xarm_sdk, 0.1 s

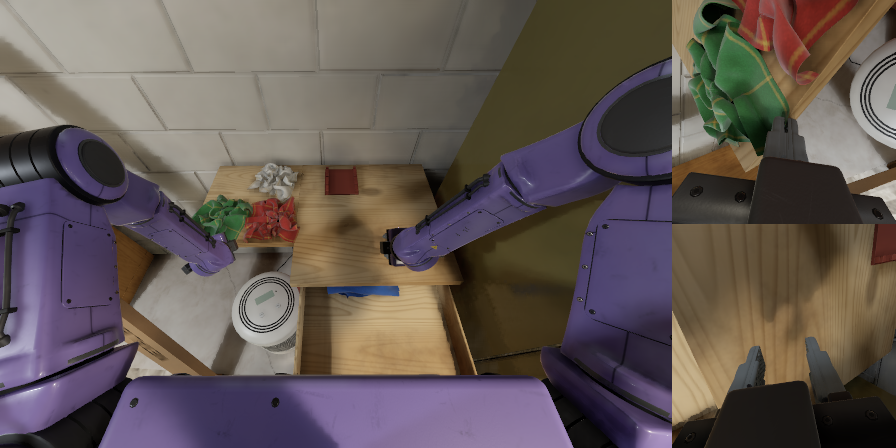R 464 -161 940, 53 4 -85, 85 6 53, 46. L 513 373 865, 62 27 -74, -67 -30 -68, 2. Base. Head 0 54. Camera 122 -1 1530, 58 0 -81, 0 -100 0
right.set_servo_cartesian([464.3, -160.6, 940.3, 148.0, 0.0, 94.1])
right.set_gripper_position(418)
left.set_servo_cartesian([512.5, 372.5, 865.5, -137.4, -0.2, -66.0])
left.set_gripper_position(17)
base.move(0.0, 0.0, 0.0)
head.move(-0.1, 54.4)

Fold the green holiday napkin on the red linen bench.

right.set_servo_cartesian([464.8, -160.2, 940.2, 148.0, 0.0, 94.1])
left.set_servo_cartesian([511.6, 373.3, 869.2, -138.3, -0.1, -66.6])
left.set_gripper_position(0)
base.move(-0.1, 0.0, 0.0)
head.move(-0.1, 54.2)
